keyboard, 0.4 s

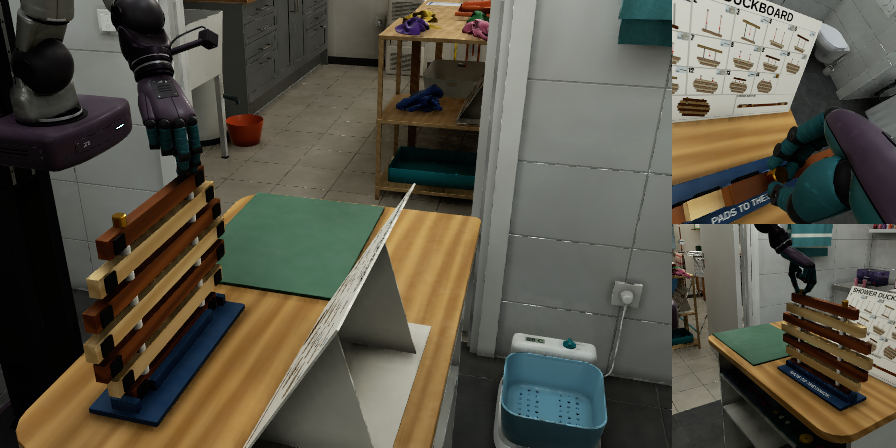R -237 392 1016, 1 100 1, 48 1 -88, 8, tips 14 34 123, 25 58 125, 5 57 125, -10 43 56, -22 42 51. Base. Camera 689, 0 44 90, 100 0 0

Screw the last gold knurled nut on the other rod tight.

> d1 r1 k1 e34 x8
